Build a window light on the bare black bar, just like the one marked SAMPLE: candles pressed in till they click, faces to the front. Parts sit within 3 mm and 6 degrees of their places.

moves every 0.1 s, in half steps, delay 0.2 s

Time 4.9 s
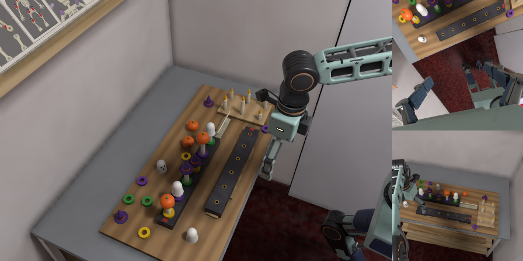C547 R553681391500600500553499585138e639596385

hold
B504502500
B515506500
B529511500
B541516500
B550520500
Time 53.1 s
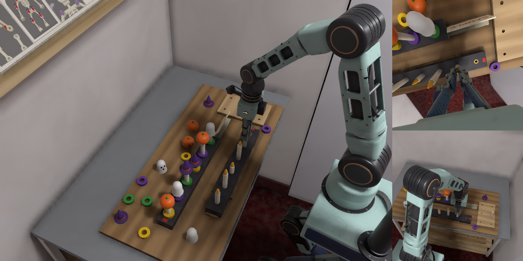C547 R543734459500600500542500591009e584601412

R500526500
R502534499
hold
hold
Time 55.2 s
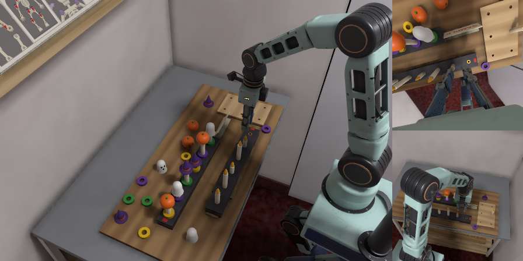C547 R544722469500600500542500591030e587601414

R515488602
R515490599
R515490602503500500500
R515490602
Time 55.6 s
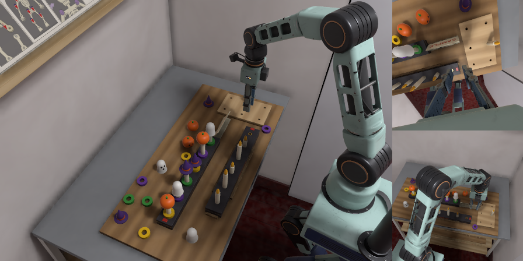C547 R547720488500600499542501591030e583605422

R514490597
R515494595
R510514575
R506534551
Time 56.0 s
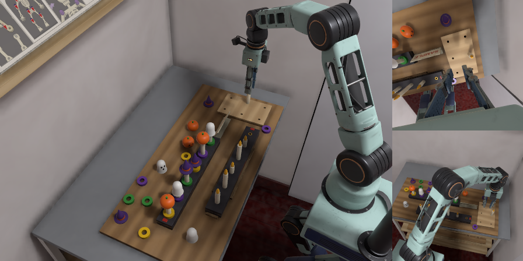C547 R551717513500600499542501591030e580615439

R504540525
R500534507
R500518500
hold
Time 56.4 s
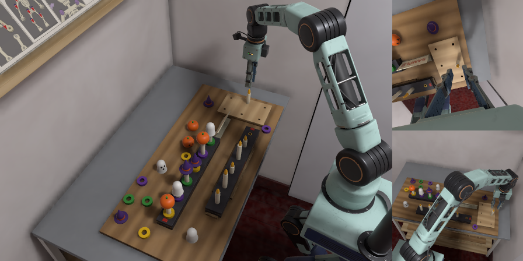C547 R552724522500600499542501591030e579620446

R500500500
hold
hold
R500516500
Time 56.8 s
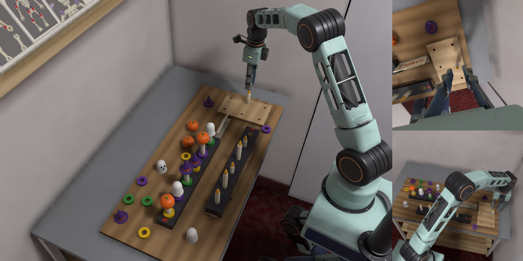C547 R552725522500600500542500591030e578620446

R500532500
R500540500
R500534500
R502520499
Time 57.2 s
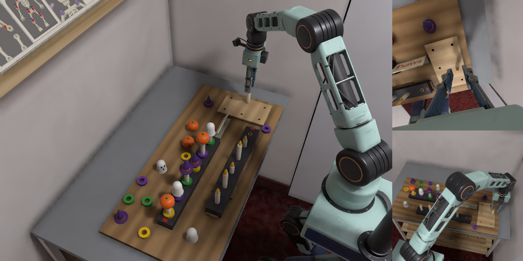C547 R552731522500600500542500591030e578622447

R500506500
hold
R500500500500500500470
hold
hold
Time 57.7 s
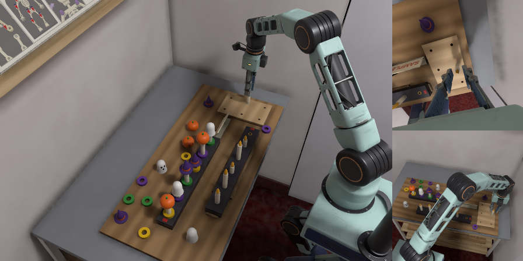C547 R552733522500600500542500591030e577623448

hold
hold
hold
hold
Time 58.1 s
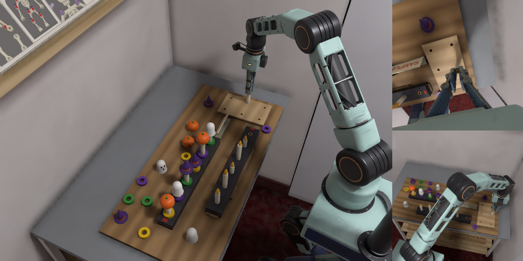C547 R552733522500600500542500591009e577623448

hold
R500486500
R499468498
R499442488e501476474
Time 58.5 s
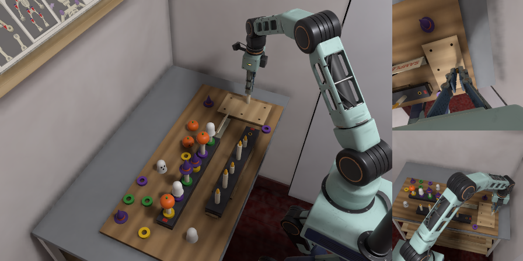C547 R552733522500600500542500591009e578623448

R499428476
R497432450
R497450424
R495468408
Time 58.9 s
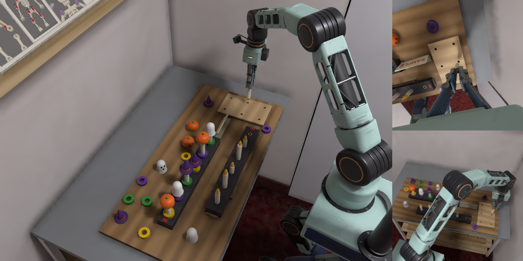C547 R552720519500600501542500591009e579615439

R494480404
R496486402
R496486400
R494486404
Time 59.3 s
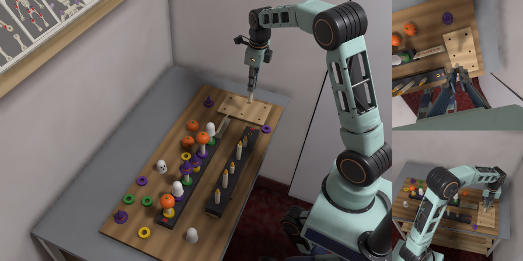C547 R551714502500600501542499591009e583607427

R495492408
R496512430
R498532451
R497540477
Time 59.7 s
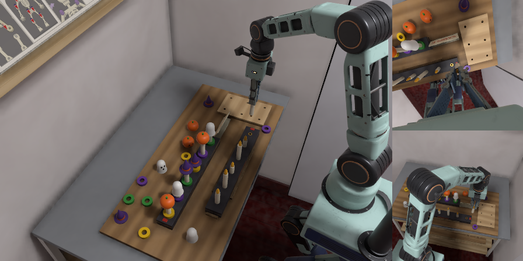C547 R550712479500600501542499591009e591599412

R498532494
R500520500
hold
hold
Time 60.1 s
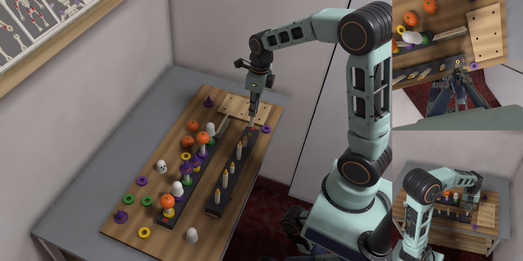C547 R550719474500600500542500591009e589600413

hold
hold
R501512502
R501524502
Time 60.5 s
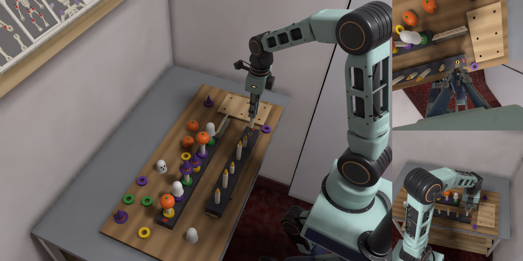C547 R550719474500600500542500591009e589600413

R501534502
R501536502
R500530500
R500522500
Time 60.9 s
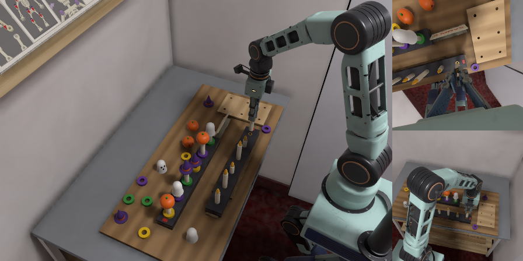C547 R550726474500600500542500591009e587601416

R500512500
hold
hold
hold
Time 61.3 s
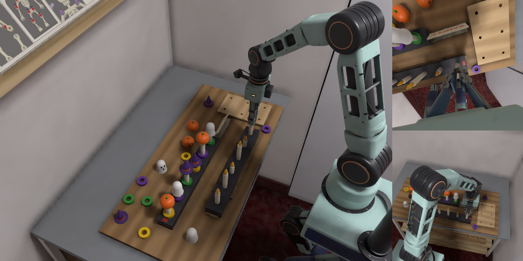C547 R550729474500600500542500591009e585602417

R500510500
R500520500
R500526500
R500534500
R502534499
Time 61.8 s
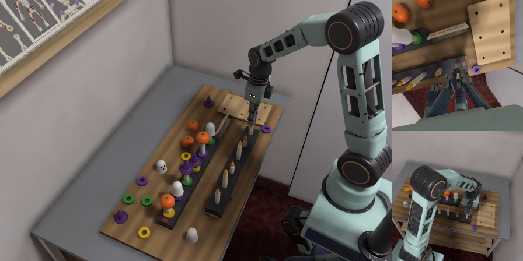C547 R550730474500600500542500591009e585602417

R502528499
R503514500
R503502500
R503498500
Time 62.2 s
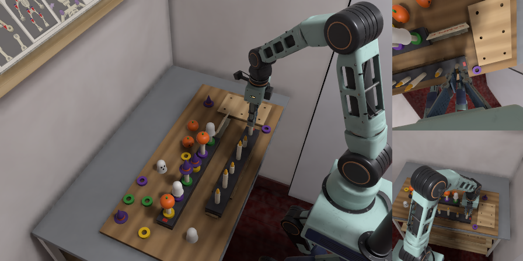C547 R550731474499600500542500591009e584602418

R503498500499500498511
hold
hold
hold
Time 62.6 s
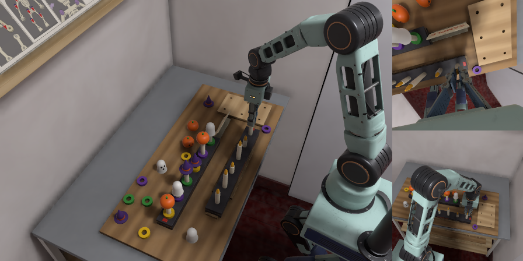C547 R550730474500600500542500591014e585602418

hold
hold
R499484498
R497464500
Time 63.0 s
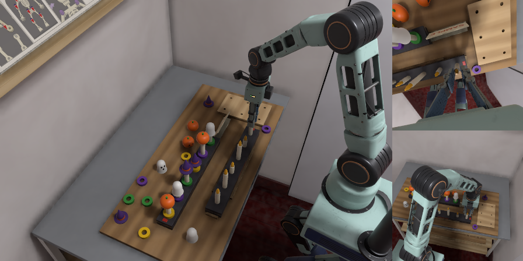C547 R550730474500600500542500591020e585602418

R492436496
R480418490500500500530
R457418477
R436434466
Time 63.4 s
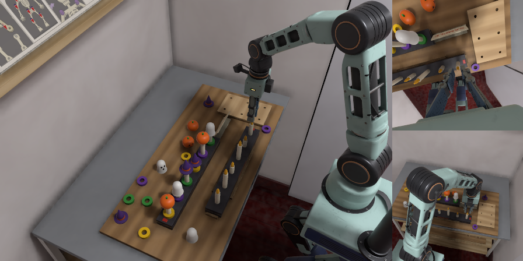C547 R549720474500600500542500591020e588600414

R417462458
R408486452
R404504450
R405508452
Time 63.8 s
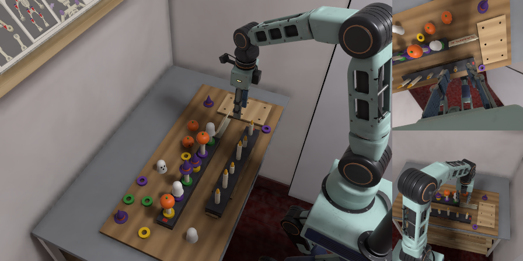C547 R531708465500600500542500591050e587599409

R405508452
R405510452
R404510450
R404510450
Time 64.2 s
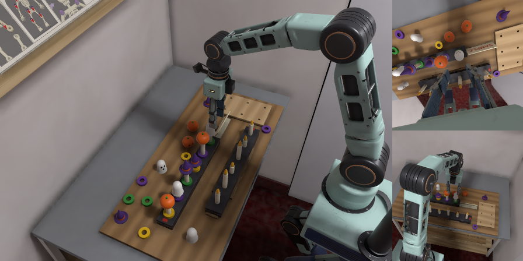C547 R511710455501600500542500591050e577603410

R405508452
R404508450
R405510452
R405510452
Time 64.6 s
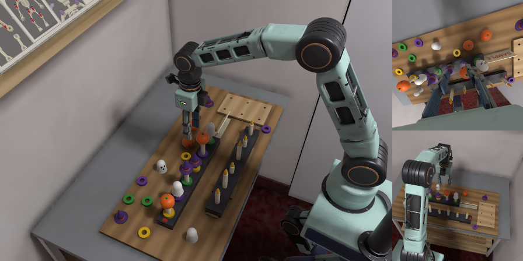C547 R490712444501600500542500591050e564610409

R408510452
R405512452
R409522454
R412538454
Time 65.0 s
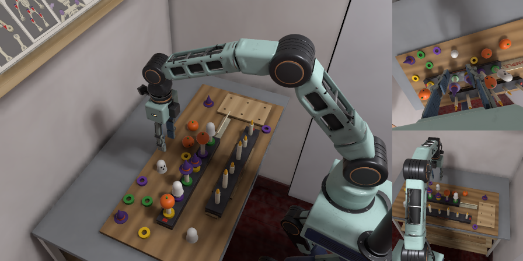C547 R469714434501600500542500591050e550620408

R426560463
R441578472
R461592482
R481592492
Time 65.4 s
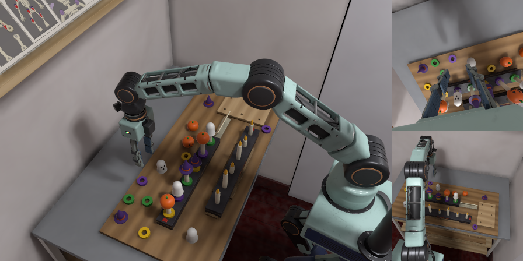C547 R453726425501600500542500591050e536636406

R493572498
R498546501
R501522502
hold
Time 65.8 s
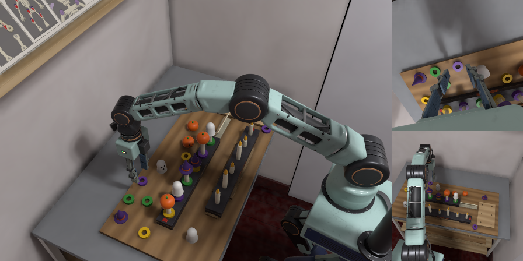C547 R450741424501600500542500591050e532642406

hold
R500500500
hold
hold
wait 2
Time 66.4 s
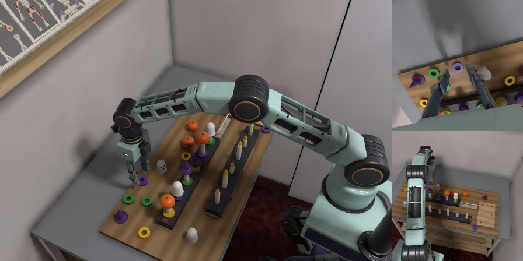C547 R450743424500600500542500591050e532643406

R500516500
R501530502
R501536502
R500530500
R500520500
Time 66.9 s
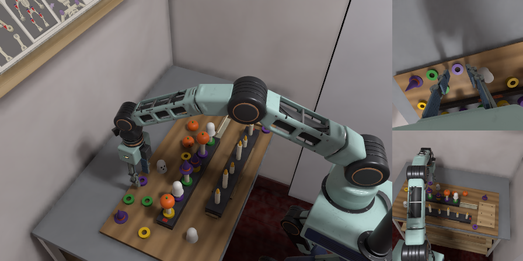C547 R451748424500600500542500591050e531645407

hold
hold
R500498500500500500478
hold
hold
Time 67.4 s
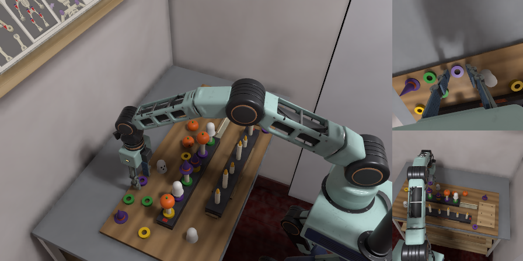C547 R451750424500600500542500591050e530646407

hold
hold
hold
hold
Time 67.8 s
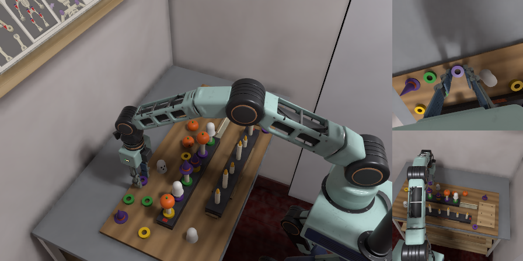C547 R451750424500600500542500591035e530646407

R500500500500500500490
hold
hold
hold
hold
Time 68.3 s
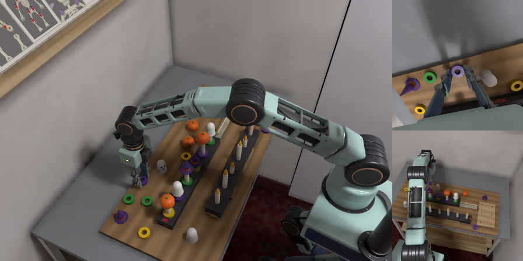C547 R451750424500600500542500591034e530646407

R500484500
R500464500
R500434500
R502410499
R513398497
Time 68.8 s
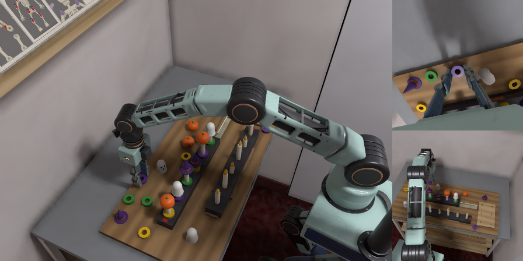C547 R451745424500600500542500591034e532643406

R528398497
R548408493
R568420490
R584440488
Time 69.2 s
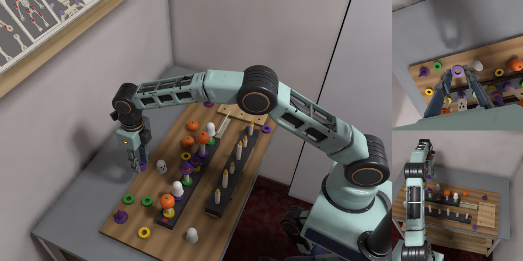C547 R454723424499600500542500591034e540629405

R597456489
R603470487
R607476486
R607478486
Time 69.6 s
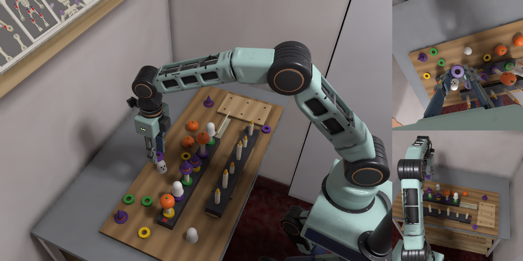C547 R473711421499600500542500591034e558612402

R606478487
R606478487
R606480487
R605486485
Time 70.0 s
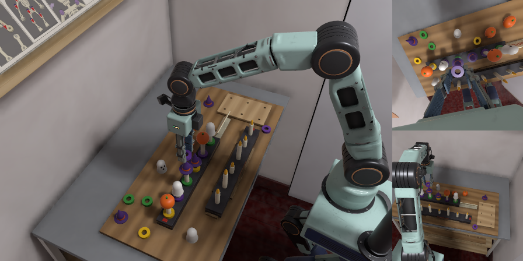C547 R496706418499600500542500591034e578600398

R600498486
R578530490
R549558495
R523560497
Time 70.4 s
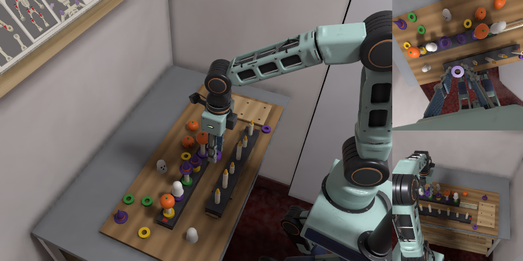C547 R518704415499600500542500591034e596596394

R506542498
R500522500
hold
hold
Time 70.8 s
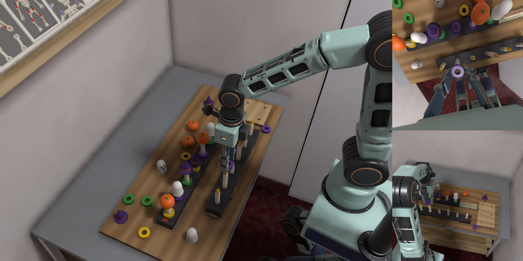C547 R523715414500600500542500591034e593596395

hold
hold
R498512501
R497526502
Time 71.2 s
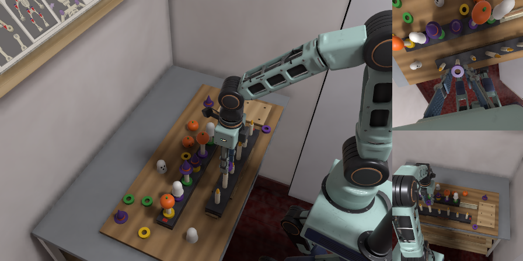C547 R523716414500600500542500591034e593596395

R497534502
R498534501
R501538502
R500544500
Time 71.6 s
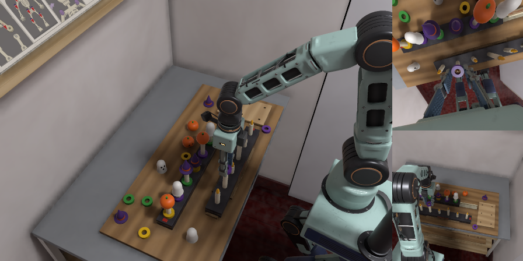C547 R522721414500600500542500591034e590597396

R500552500
R500560500
R500560500
R500552500e460516500
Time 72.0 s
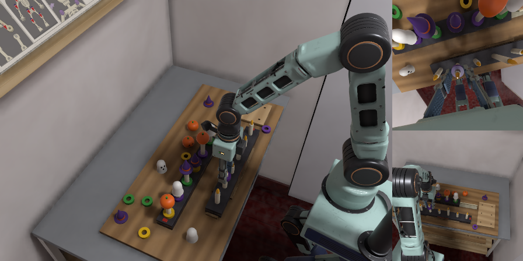C547 R522734414501600500542500591034e580600398

R500538500
R500524500501500502510
R501512502
hold
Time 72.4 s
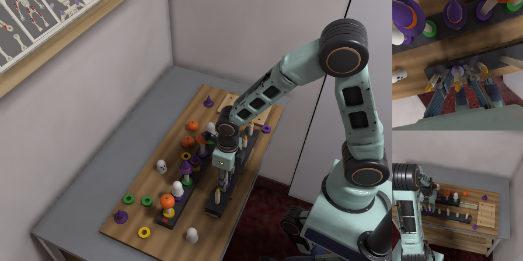C547 R522742414500600500542500591034e574602399

hold
hold
hold
R500482500
R500462500
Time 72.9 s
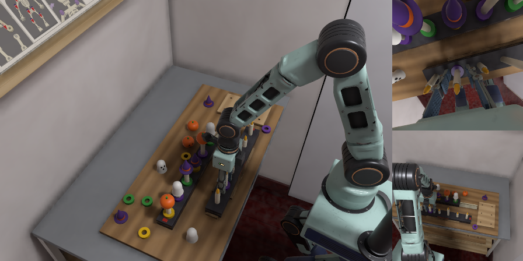C547 R522743414500600500542500591045e573603399

R499432498
R493410498
R482398496
R464404492499500498505
